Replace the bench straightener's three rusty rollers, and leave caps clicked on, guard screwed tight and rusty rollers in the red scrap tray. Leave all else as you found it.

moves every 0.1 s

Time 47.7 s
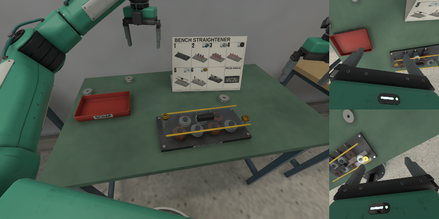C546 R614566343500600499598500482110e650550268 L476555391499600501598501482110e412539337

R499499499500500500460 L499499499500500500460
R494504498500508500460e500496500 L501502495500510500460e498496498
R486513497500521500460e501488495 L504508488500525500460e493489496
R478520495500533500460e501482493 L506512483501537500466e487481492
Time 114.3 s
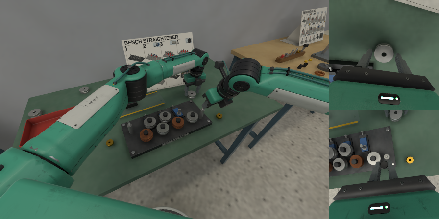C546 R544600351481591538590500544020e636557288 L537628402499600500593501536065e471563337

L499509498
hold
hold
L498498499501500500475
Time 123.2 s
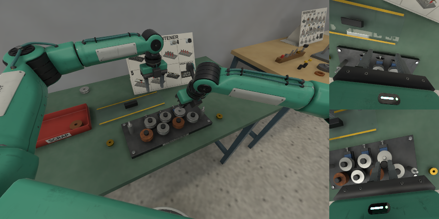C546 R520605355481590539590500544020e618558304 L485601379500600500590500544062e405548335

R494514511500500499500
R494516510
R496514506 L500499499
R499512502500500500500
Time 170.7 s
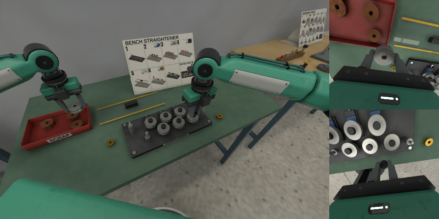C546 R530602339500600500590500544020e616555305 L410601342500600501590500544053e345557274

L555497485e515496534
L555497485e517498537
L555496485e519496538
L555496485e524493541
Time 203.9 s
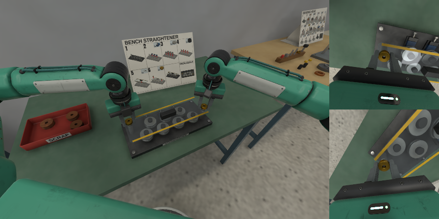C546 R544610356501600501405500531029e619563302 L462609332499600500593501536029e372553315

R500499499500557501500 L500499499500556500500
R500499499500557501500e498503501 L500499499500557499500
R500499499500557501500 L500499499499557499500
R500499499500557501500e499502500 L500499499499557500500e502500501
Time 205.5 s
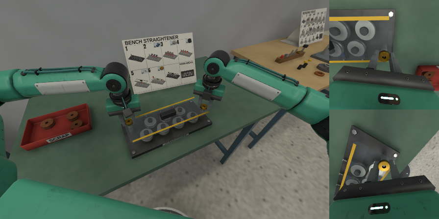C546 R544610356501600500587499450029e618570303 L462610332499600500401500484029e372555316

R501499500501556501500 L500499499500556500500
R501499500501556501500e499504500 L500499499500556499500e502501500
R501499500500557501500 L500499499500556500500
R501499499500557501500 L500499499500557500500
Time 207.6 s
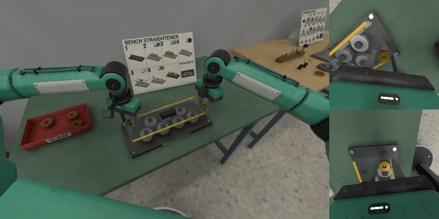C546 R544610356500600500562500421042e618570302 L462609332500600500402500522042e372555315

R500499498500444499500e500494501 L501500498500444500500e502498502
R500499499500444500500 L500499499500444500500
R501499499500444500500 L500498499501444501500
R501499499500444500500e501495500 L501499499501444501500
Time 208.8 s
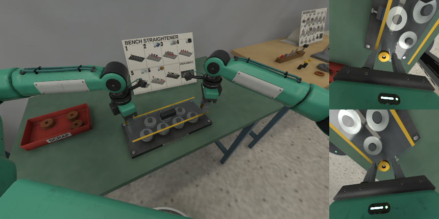C546 R544610356501600500497500600042e619566303 L462609332500600500566500425042e372554315

R500499499500444500500 L501499499500444500500
R501499499500444499500 L501499499500444501500
R500499498500444499500 L500499499500444501500
R500499499500444500500e500497500 L501499499501444500500e502499501
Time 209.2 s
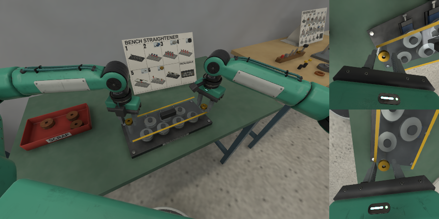C546 R544610356501600500423501564042e619564303 L462609332499600500600501499042e372554316

R500499499500444500500 L501499498501444500500
R501499499501447500500 L500499498500447500500
R500499499501467500500 L500499499500467500500
R501499499500488500500 L501499500500488500500
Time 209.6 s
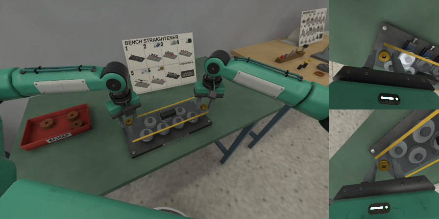C546 R544610356500600500400500503042e619564303 L462610332500600500579500561042e372554316

L501499499
hold
R500499499500501500482 L500499499501500500482
hold
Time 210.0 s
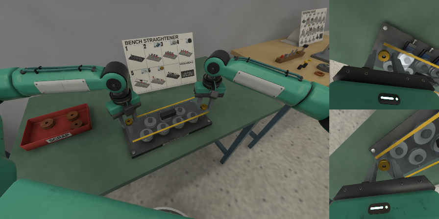C546 R544610356501600500400501499029e619564303 L462610332500600500576500565032e372554316

hold
hold
R500499499501503500500 L501499499500504500500e501497501
R500499499501523500500e500499500 L501499499500524500500e501498501
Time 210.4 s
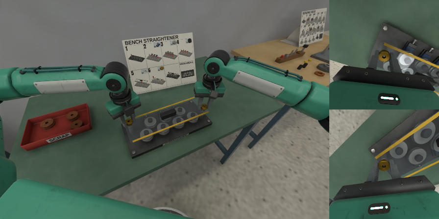C546 R544610356501600500400501500029e619564303 L462609332500600500578500563029e372553316

R500499499500544501500 L501499499500545500500
R500499499500555501500 L501499499499555500500
R500499499500556501500e499502501 L501499499499556500500e501500502
R499499499500557501500 L501499499500557500500
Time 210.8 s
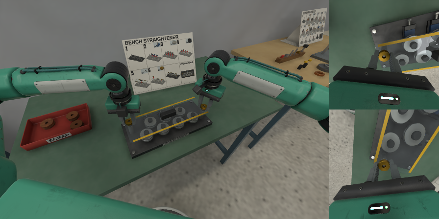C546 R544610356501600500426500567029e619564303 L462609332499600500600501495029e372554316

R499499499500556501500 L501499499500557499500
R499499499500557501500 L501499499499558499500e502499501
R499499499501556501500 L501499499500557500500
R499499499501556501500e498503501 L501499499500557499500
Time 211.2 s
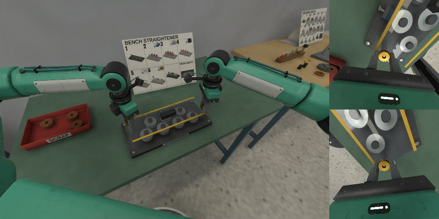C546 R544610356501600500500500600029e619566303 L462609332499600500563501423029e372553316

R499499500500556501500 L501499499499557499500
R499499500501556501500 L501499499500557500500
R499499500501557501500e500502500 L501499499500557500500
R499499500501557501500 L502499499499556499500e501499501
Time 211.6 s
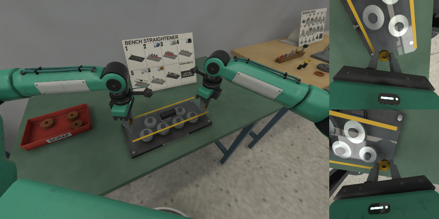C546 R544610356501600500574499567029e619566303 L462609332499600500484500401029e372555316

R499499500501556501500 L501499499499556499500
R499499500501556501500 L501499499499557500500
R499499500501557501500 L501499499500557500500
R500499500501557501500 L501499499500557500500e503500502
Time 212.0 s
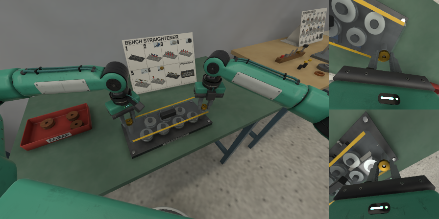C546 R544610356501600500599499490029e618568303 L462609332499600500416500445029e372555316

R500499500501557501500 L501499499499557500500
R500499500501557501500 L501499499499557499500
R500499500501557501500e499505500 L501499499499557499500e502501500
R500499500501556502500 L501499499500556499500
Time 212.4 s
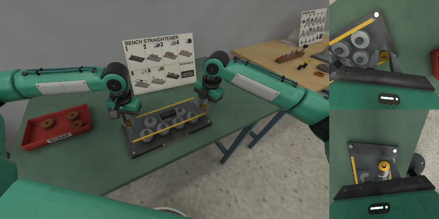C546 R544610356501600500559499419029e618571303 L462610332499600500403499526029e372555316

R500499500501557502500 L501499499500556499500
R500499500501557501500e499506500 L501499499500557499500e501500501
R500499500501553501500 L501499499500553499500
R500499500501533501500 L501499499499533499500
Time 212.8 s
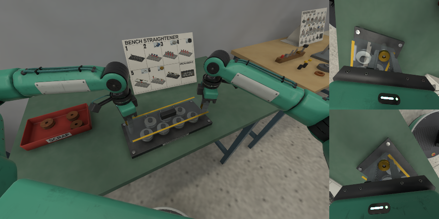C546 R544610356501600500481500402029e617573303 L462609332499600501453499588029e372555316

hold
R501499499500502500500
L501499499500500500500
hold
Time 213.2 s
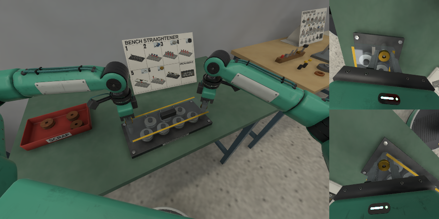C546 R544610356500600500470500405029e618573303 L462609332499600500463500593029e372555316

R501499499500499500514 L501499499500500500514
R500499499500499500513 L501499499500499500513
hold
R501499499
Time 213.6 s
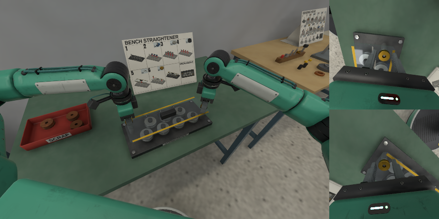C546 R544610356500600500471500404042e617573303 L462609332499600500462500593042e372555316

R501499499501497500500 L500499499500496500500
R501499499501477500500 L500499499500477500500
R500499499500456500500 L501499499500456500500
R500499499500445499500e500493501 L501499498501446500500e501498500
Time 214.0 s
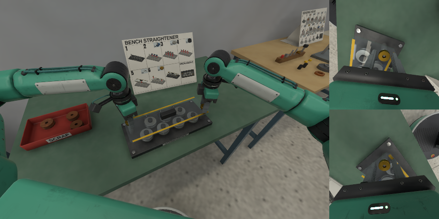C546 R544610356500600500504500400042e618573303 L462609332500600500434500575042e372556316

R500499499500444499500 L500499499501444501500
R501499499500443500500 L500499499500443501500
R501499499500444500500e501495500 L501500499500444500500e500499500
R501499499500443500500 L501499499501443500500
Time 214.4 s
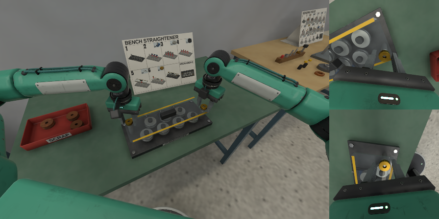C546 R544610356500600500576500435042e618570303 L462610332500600500400500502042e372555316

R500499498500443499500 L500499498501443501500
R500499499501444499500 L500499498500443501500
R500499499501444500500e501494500 L500499499500444500500e500498500
R501499499500444500500 L500499499500444500500
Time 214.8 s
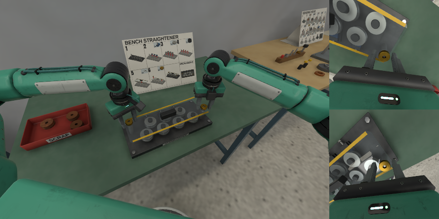C546 R544610356500600501599500514042e619568302 L462610332500600500432500427042e372555315

R501499499500444499500 L501499499500444500500
R500499499500444499500 L501499499501444501500
R500499499500443500500e500496501 L500500499501443501500e501498502
R500499498500443500500 L500500499500443500500
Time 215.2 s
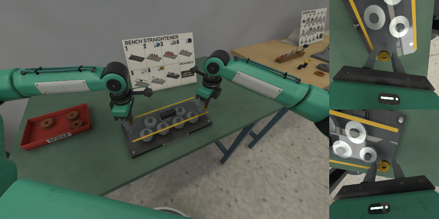C546 R544610356500600500556500583042e619566303 L462610332499600500509500400042e372554316

R501499498501443500500 L501499499500444500500
R500499499501444499500 L501498499500444500500
R500499500500444499500e499495501 L500499499500444500500e501496500
R500499499500443499500 L500499499500443500500
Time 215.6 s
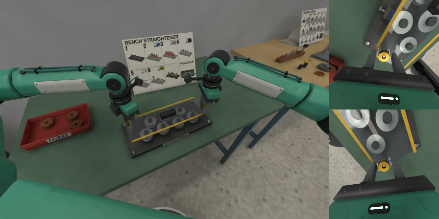C546 R544610356500600500476500597042e619565303 L462610332500600500580500440042e371554315

R501499499500443500500 L500499499501443501500
R501499498500443500500 L501500499500443501500
R501499499501444500500e499496501 L501499499500444500500
R500499499501444500500 L500499499501444500500
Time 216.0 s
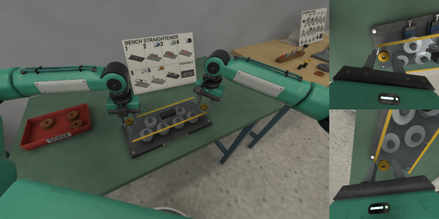C546 R544610356500600500412500547042e619564303 L462610332500600500598501519042e372554316

R500499499500447500500 L500499498501447500500e500499500
R500499499500467500500 L500499498500466500500
R500499499501488500500 L501499499
hold
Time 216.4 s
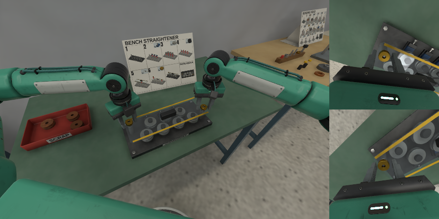C546 R544610356500600500400500498042e619563303 L462610332500600500576500565042e372554315

hold
R501499499500501500482 L500499499500500500482
hold
hold
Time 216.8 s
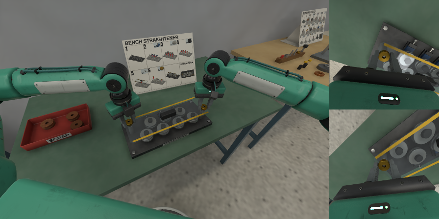C546 R544610356500600501400500499029e619563303 L462610332500600500576500564029e371554315

hold
R500499499500504500500 L501499499500504500500
R500499499500523500500 L501499499500523500500
R500499499500544500500 L501499499500544500500e500499501
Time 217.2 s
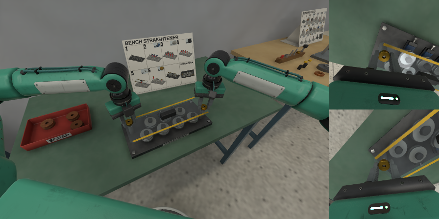C546 R544610356501600501401500513029e619564303 L462610332500600500585501553029e372554316

R499499499500554501500e497502502 L501499499500555500500
R499499499500556501500 L501499499500556500500
R499499499500557501500 L501499499500556499500
R499499499500557501500 L501499499499557499500
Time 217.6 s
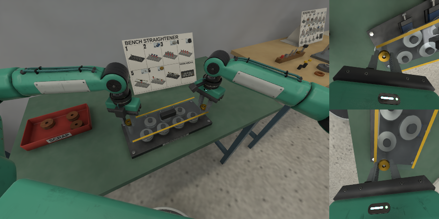C546 R544610356501600500441500581029e619565303 L462610332499600500597501475029e372554316

R499499499500557501500e500502500 L501499499499557499500
R499499499500557501500 L501499499500557499500e502501501
R499499500500557501500 L501499499500556499500
R499499500501558501500 L501499499500557499500
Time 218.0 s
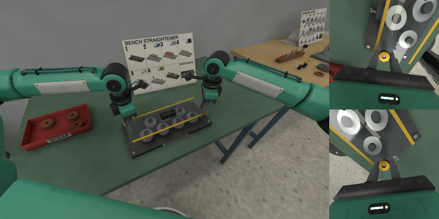C546 R544610356501600500510500599029e619565303 L462610332499600500555500416029e372555316

R499499500501557501500 L501499499500557499500e500500500
R499499500501557501500 L501499499499557500500
R499499500501557501500 L501499499499557500500
R499499500501556501500e498503501 L501499499499556499500e501501500
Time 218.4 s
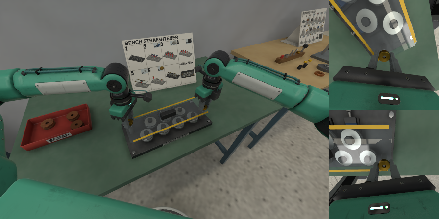C546 R544610356501600500587499550029e619568303 L462610332499600500464500407029e372555316

R499499501501557501500 L501499499500556499500
R499499501501557501500 L501499499500556500500
R499499501501557501500 L501499499500557500500e500499501
R499499501501557501500e499504500 L501499499500556500500
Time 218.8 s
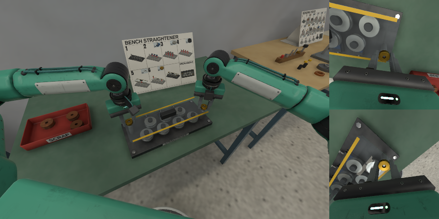C546 R544610356501600500595499469029e618569303 L462610332499600500407499464029e372555316

R500499501501556501500 L501499499499556499500
R500499501501556501500 L501499499499556499500
R500499501501558501500e499505500 L501499499500557500500
R500499500501558501500 L501499499500557499500
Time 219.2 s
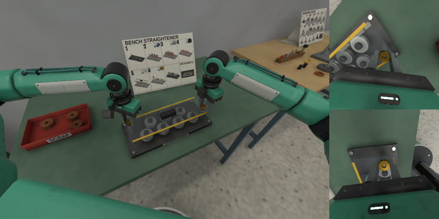C546 R544610356501600499541499409029e618571303 L462610332499600500411499545029e372555316

R500499500501557501500 L501499499500557499500e500501500
R500499500501553501500 L501499499500553499500
R500499500501534501500 L501499499500533500500
L501499499500512500500
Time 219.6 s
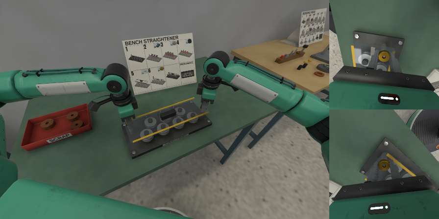C546 R544611356500600499473500404029e617573303 L462611332499600500461499592029e372556316

R500498500501502500500
hold
R500498500501500500515 L501499499500499499515
R500498500501500500513 L501499499500499499513
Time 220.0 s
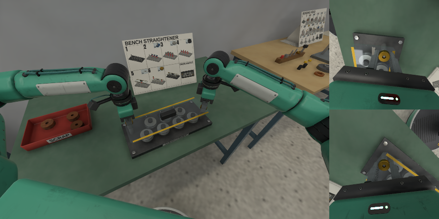C546 R544611356501600499471500404029e617574303 L462611332500600500463499593037e372556316

L500499499500500500500
hold
R501500498501496500500 L500499499500496500500
R501500498500477500500 L501499499500476500500
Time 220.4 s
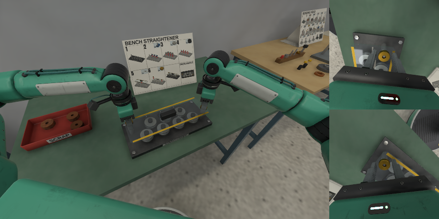C546 R544611356500600501473501404042e617573302 L462611332500600500461500592042e372556315

R501500499500456500500 L501499499500455500500e502497501
R501499499500446500500e501493501 L500499499500446501500
R501499499500444499500 L500499499500444501500
R500498499501443499500 L501499498501444500500
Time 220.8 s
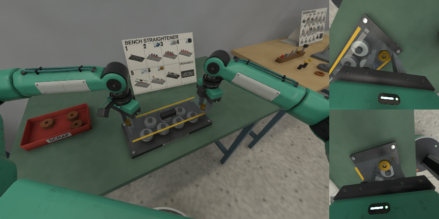C546 R544610356500600500534500406042e618570303 L462610332499600500414500552042e372555316

R500500499500443500500 L500499498501443500500
R501499499500444500500e501495500 L500499499500443500500e501499500
R501499499500444500500 L501500499500444501500
R501499499500444500500 L501499499500444501500
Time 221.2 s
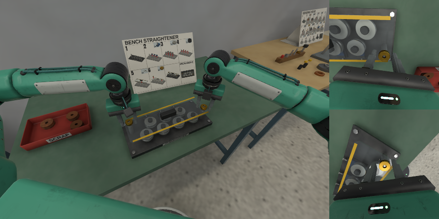C546 R544610356500600500596500472042e618569303 L462610332500600500408500461042e372555316

R501499499500443499500 L501499499500443500500e502499501
R500499499501443499500 L500499499500443500500
R500499498501444500500e501494500 L500499499501444501500
R501499498500444500500 L500499499501444501500
